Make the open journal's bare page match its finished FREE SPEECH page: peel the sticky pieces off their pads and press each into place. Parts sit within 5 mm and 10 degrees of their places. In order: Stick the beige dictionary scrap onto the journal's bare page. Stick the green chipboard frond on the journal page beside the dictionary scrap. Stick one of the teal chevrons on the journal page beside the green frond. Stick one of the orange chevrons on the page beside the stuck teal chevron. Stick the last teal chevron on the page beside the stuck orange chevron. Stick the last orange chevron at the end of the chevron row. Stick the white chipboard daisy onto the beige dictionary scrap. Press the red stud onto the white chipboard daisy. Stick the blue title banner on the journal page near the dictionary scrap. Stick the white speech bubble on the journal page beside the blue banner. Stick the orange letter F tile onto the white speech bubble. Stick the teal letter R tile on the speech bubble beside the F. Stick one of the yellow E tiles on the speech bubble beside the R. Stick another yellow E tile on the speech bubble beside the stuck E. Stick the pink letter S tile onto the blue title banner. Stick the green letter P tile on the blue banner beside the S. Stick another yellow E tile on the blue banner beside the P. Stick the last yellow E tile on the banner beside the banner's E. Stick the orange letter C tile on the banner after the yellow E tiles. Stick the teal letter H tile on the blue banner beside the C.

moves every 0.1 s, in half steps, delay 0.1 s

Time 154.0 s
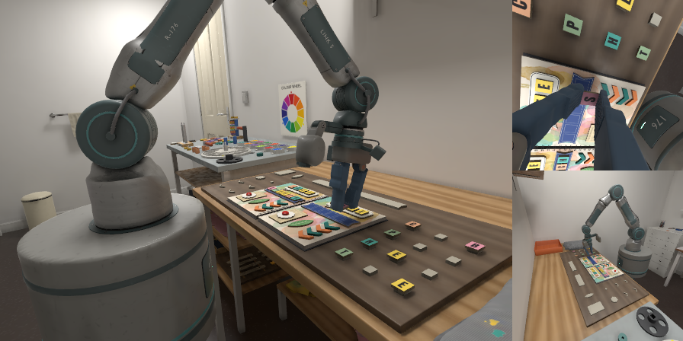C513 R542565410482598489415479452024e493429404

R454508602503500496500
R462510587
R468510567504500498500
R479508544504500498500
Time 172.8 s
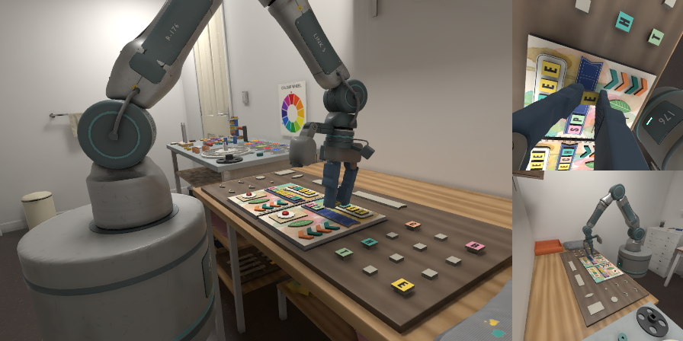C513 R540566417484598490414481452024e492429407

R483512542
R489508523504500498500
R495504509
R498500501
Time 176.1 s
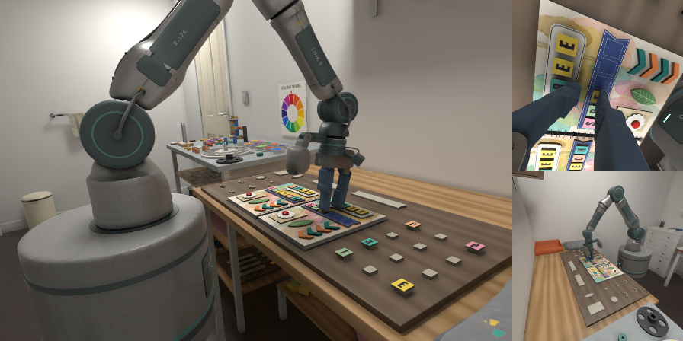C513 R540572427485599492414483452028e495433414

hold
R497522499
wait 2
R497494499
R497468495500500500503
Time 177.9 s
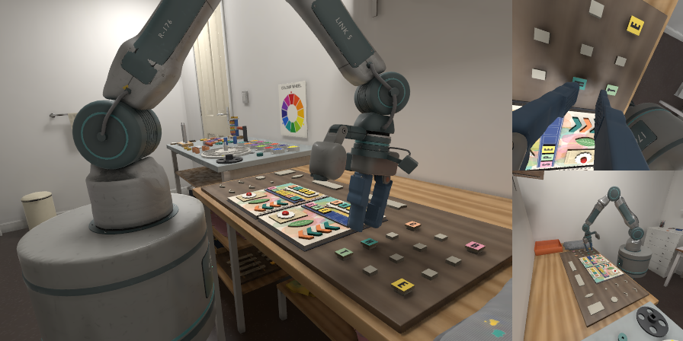C513 R546566377480597490415477453031e497431386

R510510393495500504500
R513512398
R511512412496498502500
R507512432496498502500
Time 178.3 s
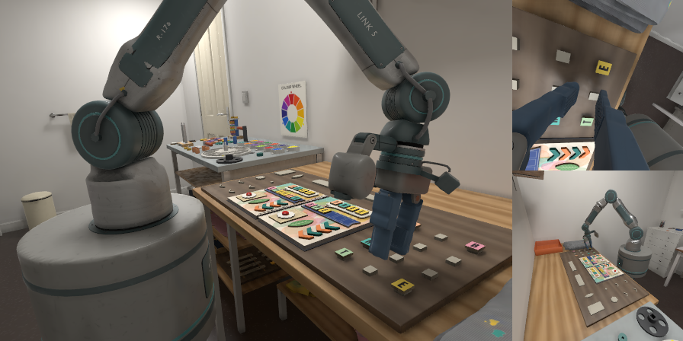C513 R548568358477597488415475453031e500435378

R504510458496500502500
R501506475496500502500
R499502489
hold
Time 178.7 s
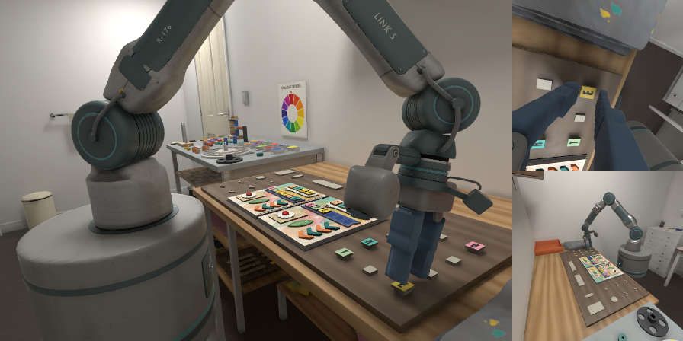C513 R549570347475596487416472453031e503438373

hold
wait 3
R497496504
R498496505
hold
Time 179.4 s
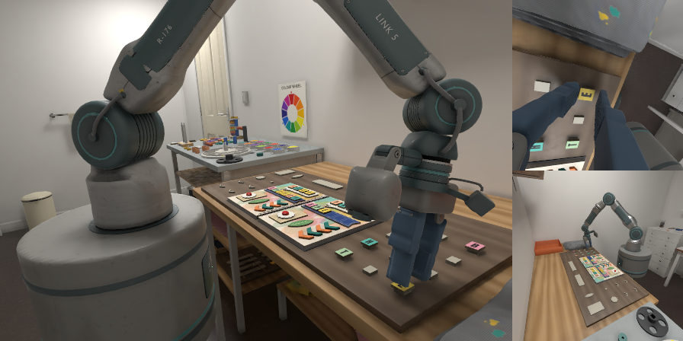C513 R549570347476596486416472453031e503438373

hold
R498498501
R498500501
R496510500
R496518500501500502500
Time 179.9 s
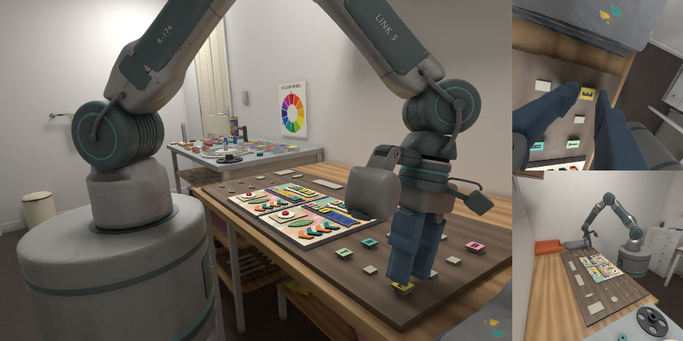C513 R549571347476596486416472453031e503438373

R496520500
R498518501
hold
R499502503
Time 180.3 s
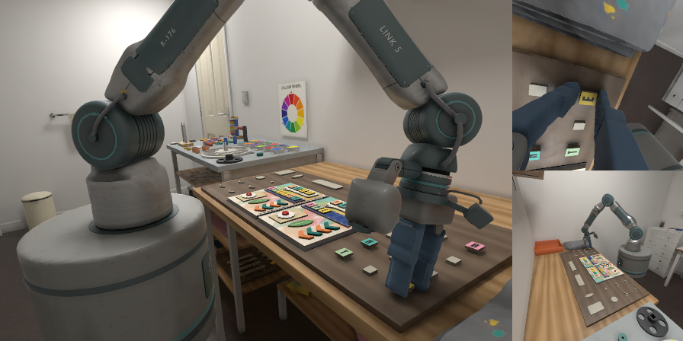C513 R549575347475596487416471453031e505441372

R499498503499500498489
hold
hold
hold
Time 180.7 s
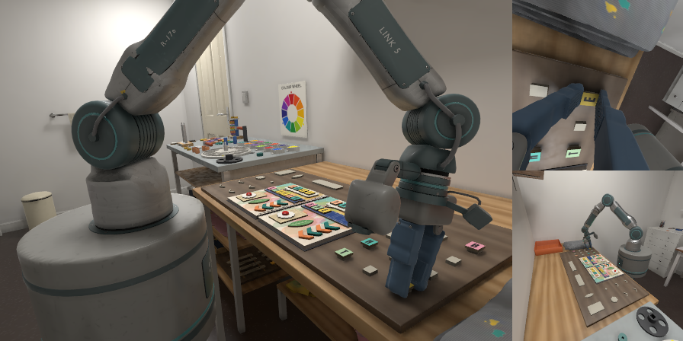C513 R549575347475596486416472453024e505441372

hold
R498498501
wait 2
R501496502
R503494505
R502486508
R498476514
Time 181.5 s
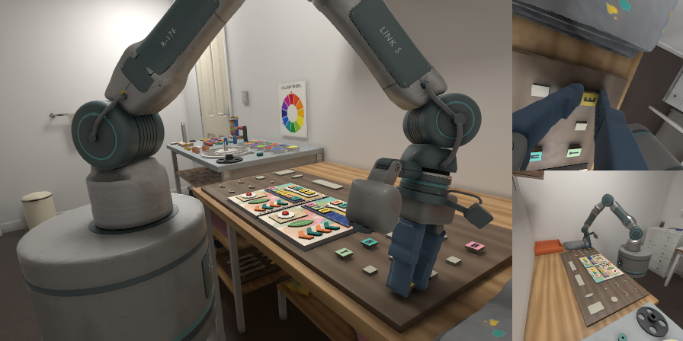C513 R550575348475596486416472453024e505441372

R493468532501500497500
R490466554503500496500
R486468580503500496500
R483472597503500496500
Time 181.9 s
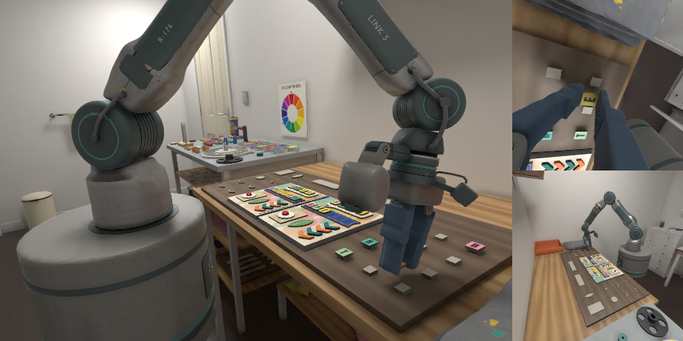C513 R549568358478597487416474453024e501435378

R482478609503500496500
R481484612503500496500
R481490612505500496500
R481492612
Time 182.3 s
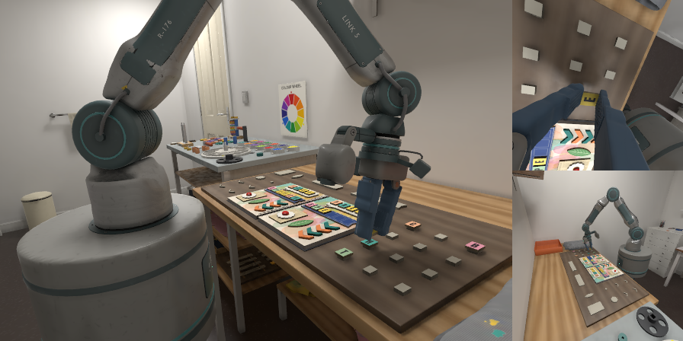C513 R546565377480597488415477453024e497431387

R481496612505500497500
R481500612505500497500
R482504609505500496500
R482508604
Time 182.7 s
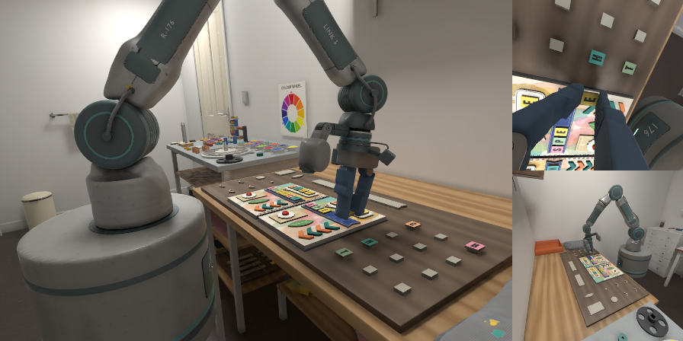C513 R542565403483598490415480452024e493429400

R486510589503500496500
R489512570503500496500
R491510546
R495508527504500498500
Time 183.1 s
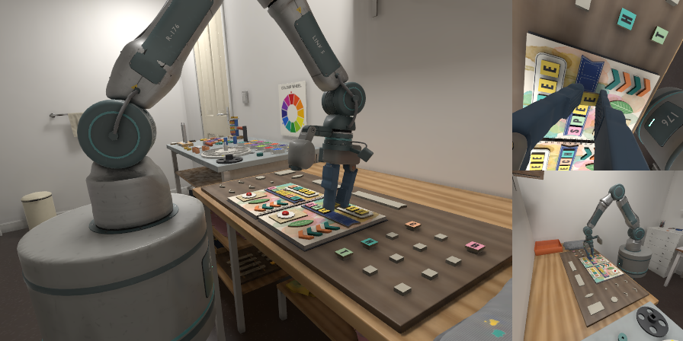C513 R540567417485598491414482452024e493429407

hold
R496500502
R497498499
hold
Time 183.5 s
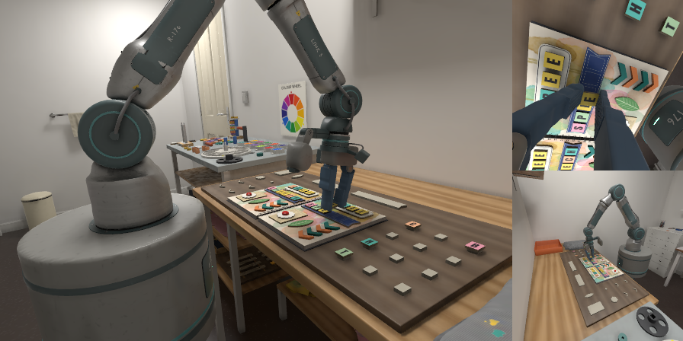C513 R540569419485599492414483452024e493430409

hold
hold
R499498498
hold
R499498498
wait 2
R497508499
R497518499
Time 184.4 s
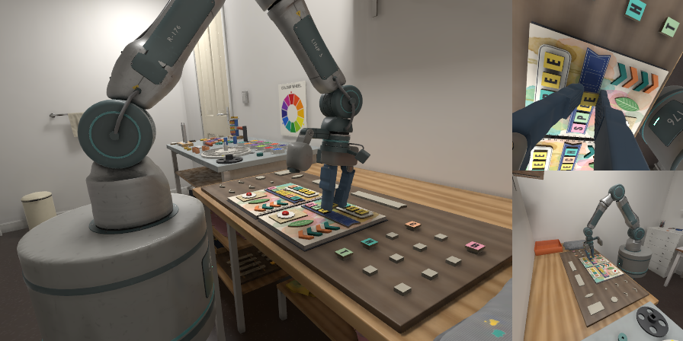C513 R540569419486599492414483452024e493430409

R499520498
R499516498
R497508499
R497504499500500500510
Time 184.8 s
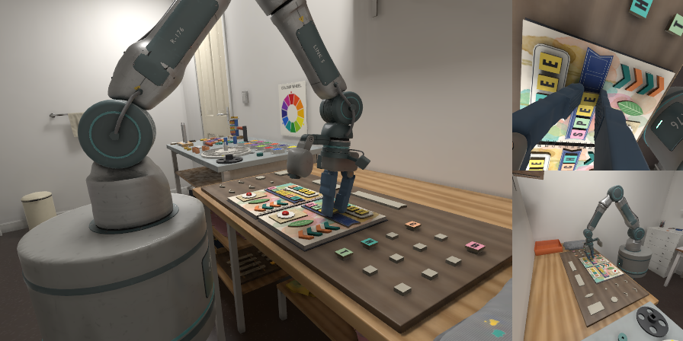C513 R540573419485599492414483452024e496432409

R500500500500500500504
hold
hold
hold
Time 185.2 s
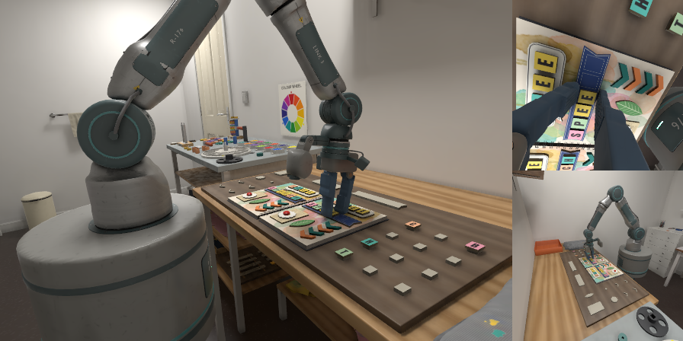C513 R540573419486599492414484452028e496432409

R497500499
hold
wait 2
R497490499
R498482501
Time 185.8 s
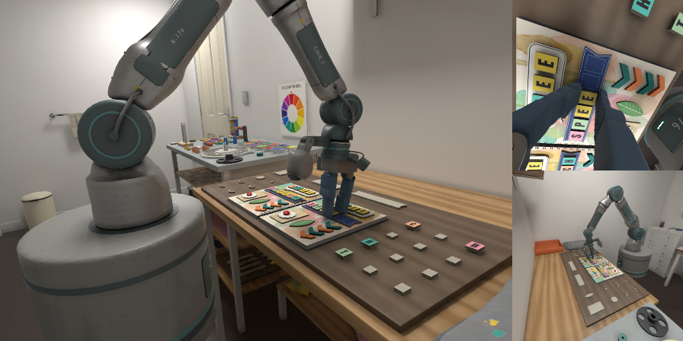C513 R540573419486599492414483452028e496432409

R511482508
R520490515
R520504513
R507514505
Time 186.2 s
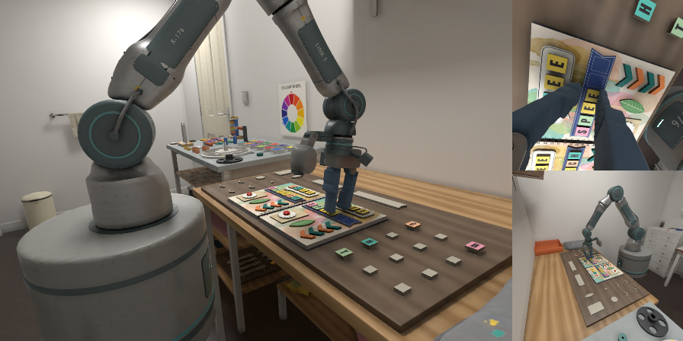C513 R543571421485599492414483452028e495432410

R497520499
R496520497
R496522497
hold
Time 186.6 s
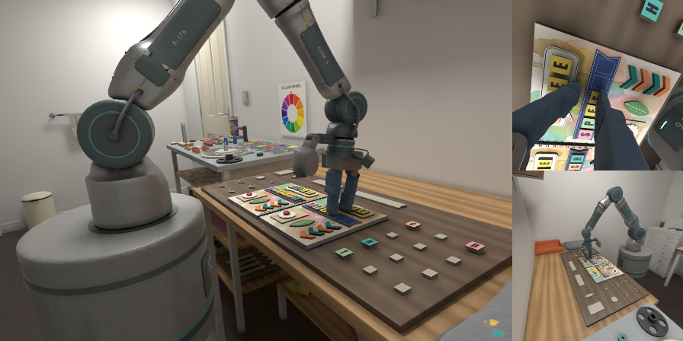C513 R543572421486599492414483452028e497433410

hold
R497494499
R498468496500500500503
R513454489
R530458479500500500500
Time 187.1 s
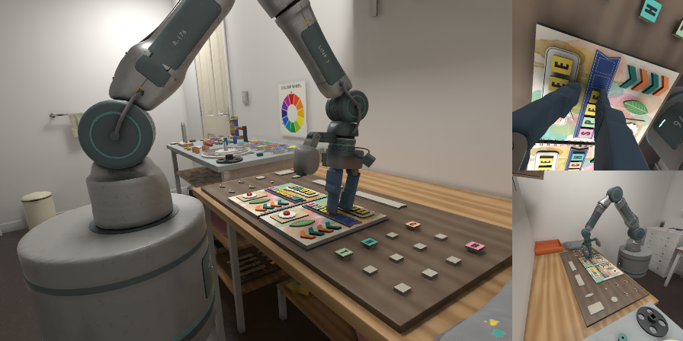C513 R544570421485598492414483452028e496432410

R557476466497500504500
R576490454496500506500
R586500449496500506500
R586504449495502504500
